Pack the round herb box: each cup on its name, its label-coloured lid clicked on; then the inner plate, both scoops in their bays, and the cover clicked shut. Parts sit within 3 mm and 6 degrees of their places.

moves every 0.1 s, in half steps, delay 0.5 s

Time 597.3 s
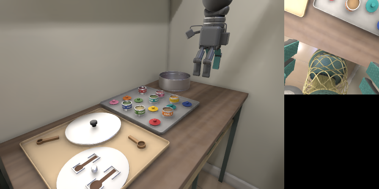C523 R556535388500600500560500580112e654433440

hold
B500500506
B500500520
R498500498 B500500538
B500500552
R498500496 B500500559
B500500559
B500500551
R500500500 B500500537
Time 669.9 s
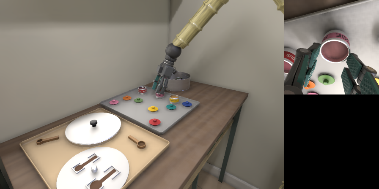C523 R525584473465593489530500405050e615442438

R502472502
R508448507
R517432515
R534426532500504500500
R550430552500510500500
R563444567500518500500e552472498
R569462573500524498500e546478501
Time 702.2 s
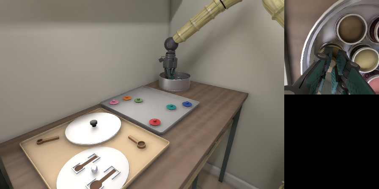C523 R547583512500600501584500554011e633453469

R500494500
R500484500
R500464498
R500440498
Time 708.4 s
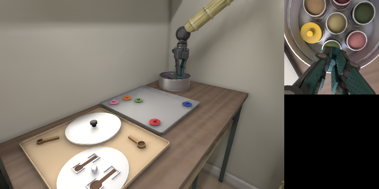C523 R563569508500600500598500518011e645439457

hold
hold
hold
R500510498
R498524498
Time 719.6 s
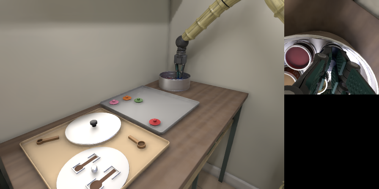C523 R570582537500600502589501454011e632451465

hold
R500508500
hold
hold
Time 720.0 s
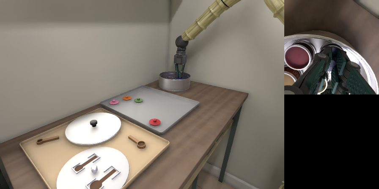C523 R570582536500600501589500454011e633451465

R500506500
hold
R502506502
R502506500
R502506498
R500506496
R498506498
hold
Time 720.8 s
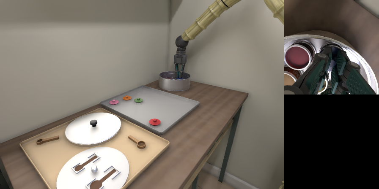C523 R570582536500600501589500454011e633451465

hold
R498504500
R496506502
R498506502
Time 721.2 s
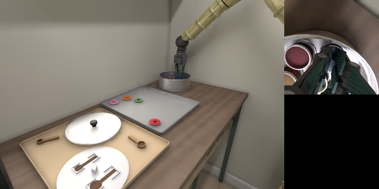C523 R570582536500600501589501454011e633450465

R500506502
R502506504
hold
R504506502
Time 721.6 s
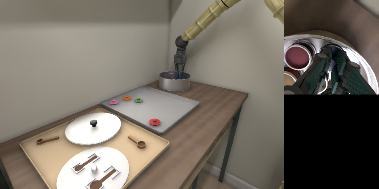C523 R570582536500600500589500454011e633451465

R504506502
R506506502
hold
R506506498
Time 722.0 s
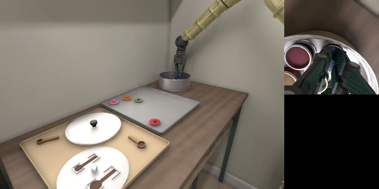C523 R570582537500600500589500454011e633451466

hold
R504506496
R502506494
R500506494
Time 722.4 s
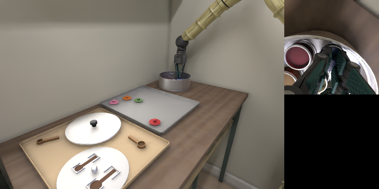C523 R570582537499600500589501454011e633451466

R500504498
R502504500
R502504500
R502506500
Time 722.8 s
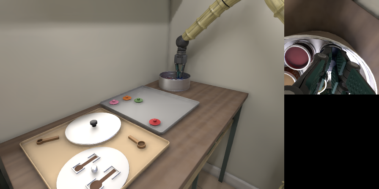C523 R570582536500600501589501454011e633450465

hold
R500508498
hold
R500510498498500500500
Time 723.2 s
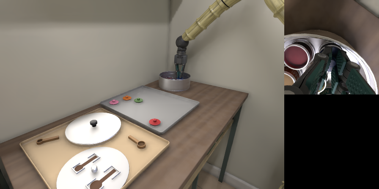C523 R570583536500600500589500454011e633450465

R502512498
R502514498
hold
R502516500
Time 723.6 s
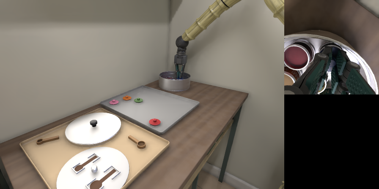C523 R570583536500600500589500454011e633451465

R502518498
R502520498498500500500
R502522500
R502524500
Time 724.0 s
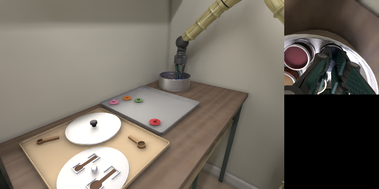C523 R570583536500600500589500454011e633451466

R502526498
R502528498
R502532500
hold
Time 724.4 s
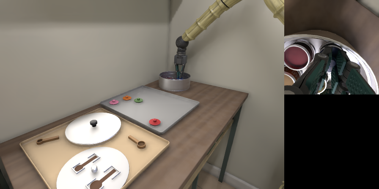C523 R570583536499600499589500454011e633451466

R502534500
R498504504500500500500
hold
hold
hold
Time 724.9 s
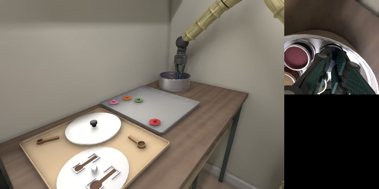C523 R570583536499600500589500454011e633451467

hold
R500502500500500500500
hold
hold
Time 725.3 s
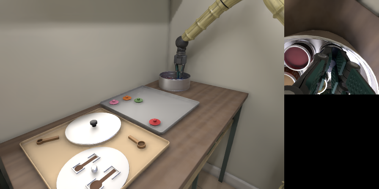C523 R570583536500600499589500454011e633451466

hold
R500500500
hold
hold
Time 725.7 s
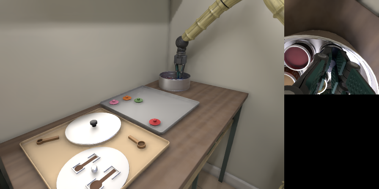C523 R570583536499600499589500454011e633451466

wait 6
R500500500500500500510
R500500500500500500508
hold
R500498498
R498494498
R496488498
R487478491
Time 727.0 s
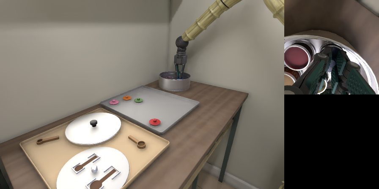C523 R570583536499600499589500454012e633451466

R471462478
R451456462
R434462447
R422476440
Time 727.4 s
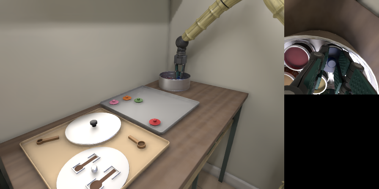C523 R570583537499600499589500454019e633451466

R416484438
R414490436500500500506e452504465
R414494434e452508465
R416498434e450512464
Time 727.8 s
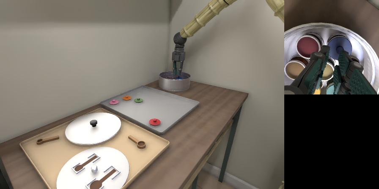C523 R564576532499600499589500454019e631448461

R416500436e448514464
R416502436e448516464
R414502436e448520464
R416504436500500500500e448522464
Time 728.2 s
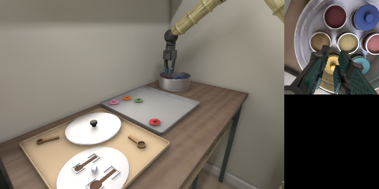C523 R546572520500600500589500454020e620448452

R414504434e448524464
R416506436
R416510436
R416512436
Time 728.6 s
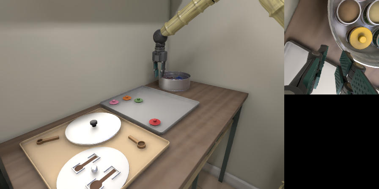C523 R527571506500600500589500454025e609451444

R416516436
R420520440
R424526443
R433532449
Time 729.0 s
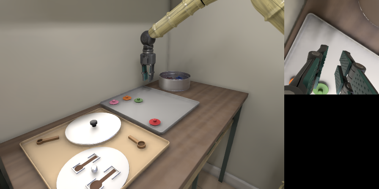C523 R508572492500600500589500454025e597456436

R453538463
R470536476
R485528489
R496518496
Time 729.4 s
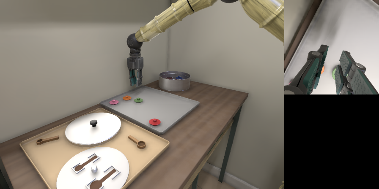C523 R490576479500600500589500454025e585465428

hold
hold
R500500500
hold
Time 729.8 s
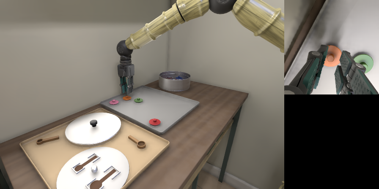C523 R478583471500600500589500454025e577475424

hold
R500508500
R500518498
R500524498
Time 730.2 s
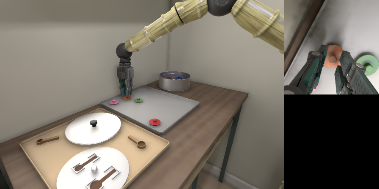C523 R478586470500600500589500454025e576476424

R500518500
R502508500
hold
hold
hold
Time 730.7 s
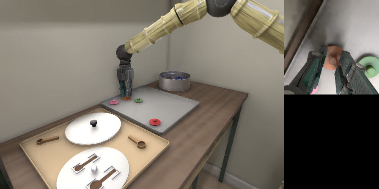C523 R478589470500600500589500454025e576477425

hold
hold
hold
hold
hold
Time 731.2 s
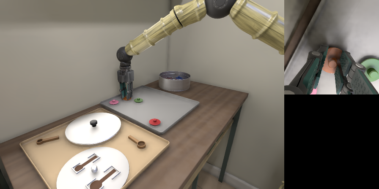C523 R478590470500600500589500454025e575478425

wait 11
R500500500500500500475
hold
hold
hold
hold
hold
R504490502
R511478509
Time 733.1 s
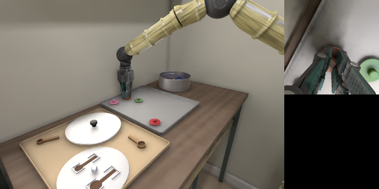C523 R478590470500600500589500454011e575478425

R528466526e525472516
R547462543e536462527
R562460559e544454533
R571460567e548454535
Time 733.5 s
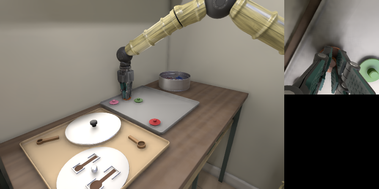C523 R478590470500600500589500454011e575478425

R575464569e549458538
R577470572e551462538
R579472574e551464538
R581472574e551468538
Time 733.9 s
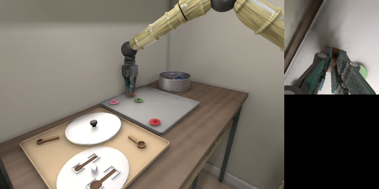C523 R486583477499600500589501454011e580472428

R577470572e552470536
R577472572502500498500e552474536
R579476572
R579478574
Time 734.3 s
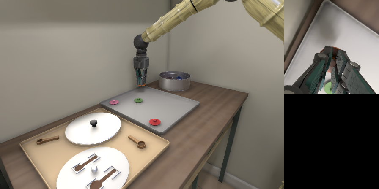C523 R503576492499600500589501454011e591462436

R577482572
R573486567
R564496557
R549506544
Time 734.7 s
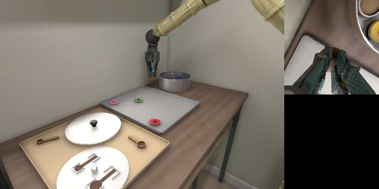C523 R520571508500600500589500454011e603455444

R530514528
R513516513
R504510504
hold
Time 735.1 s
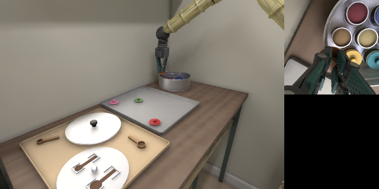C523 R537567523500600500589500454011e614452452

hold
hold
R498510498
R498524498e499510512
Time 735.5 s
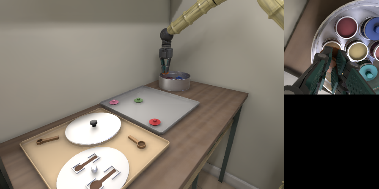C523 R543570528500600500589500454011e618452456

R500540498
R500548500
R500542498
R500532498
R500524498
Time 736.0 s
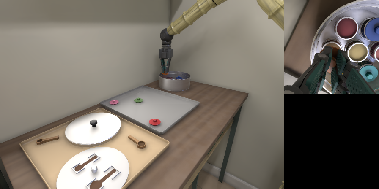C523 R543571528500600500589500454011e617453456

R500524498
R500532498
R500538500
R502538498
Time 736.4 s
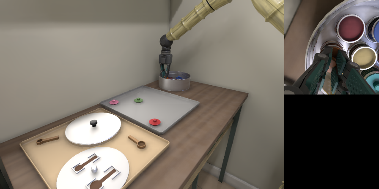C523 R542581528500600500589500454011e615457459

R502536500
R500526500
R500510502
R500506500
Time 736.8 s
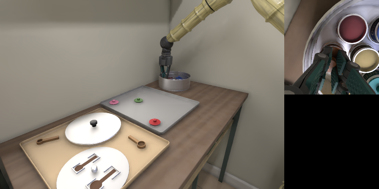C523 R542582528499600502589502454011e614457459

hold
hold
R500500500
hold
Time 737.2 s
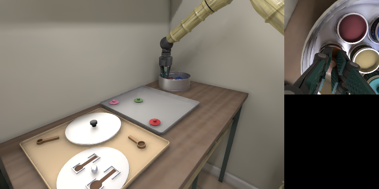C523 R542583528500600501589500454011e614458460

hold
hold
hold
hold
hold
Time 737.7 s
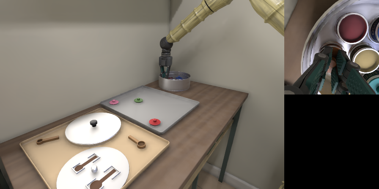C523 R542583528500600500589500454011e614458460

hold
R500500500500500500510
R500500500500500500508
hold
R500500498
R500498498
R500492498
R498482498
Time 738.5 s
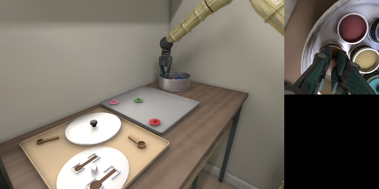C523 R543583528500600500589500454016e615458460

R496458496
R491438485
R475436460
R456452437500500500506
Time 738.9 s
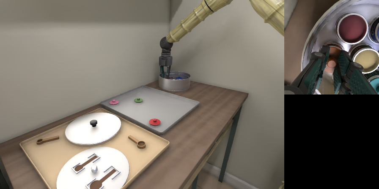C523 R543583528500600500589500454019e615458460

R445480422
R444504416e467496456
R442514416e463502457
R442514416e461504455
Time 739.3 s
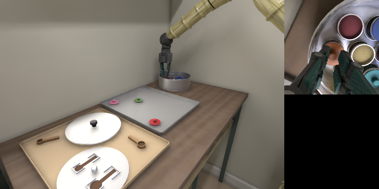C523 R542575527500600500589500454019e616454457

R442512416e463504455
R442512414e463506455
R442516414e461510455
R442518416e461514455
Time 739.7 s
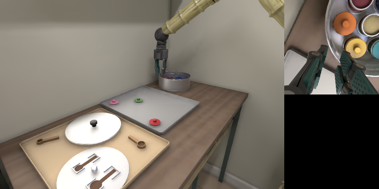C523 R531570511500600500589500454025e611450446

R442518416e461516455
R444520418e461516457
R447524420e461520459
R453528429e464522463
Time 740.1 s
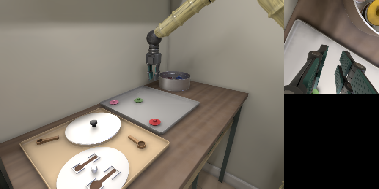C523 R518572493500600500589500454025e602451436

R462530443e470524474
R473530460e475520484
R484526477
R493520489
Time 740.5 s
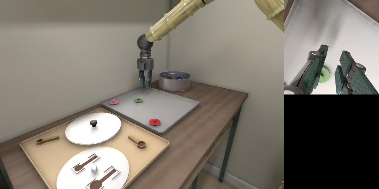C523 R505577475500600500589500454025e593455426

R498510496
hold
hold
hold
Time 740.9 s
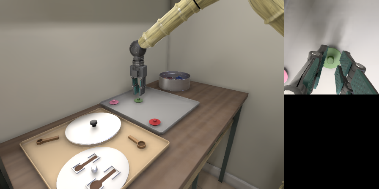C523 R496583463500600500589500454025e587460419

R500508500
R500518500
R500522500
R500518500
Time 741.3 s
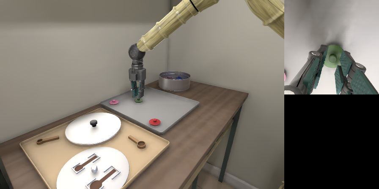C523 R495586461500600500589500454025e585461419

R502510498
hold
hold
hold
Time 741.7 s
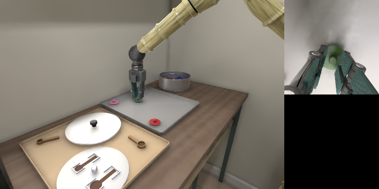C523 R495588461500600500589500454025e584462419

R500500500
hold
hold
hold
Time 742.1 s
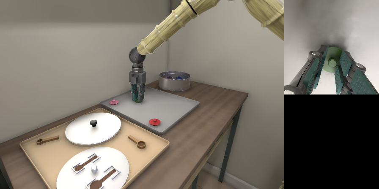C523 R495590461500600500589500454025e584463420

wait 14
R500500500500500500475
hold
hold
hold
hold
hold
R504490502
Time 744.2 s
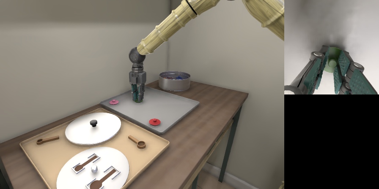C523 R495590461500600500589500454012e584463420

R509478509
R522468524
R537462539
R552458556
R563458567
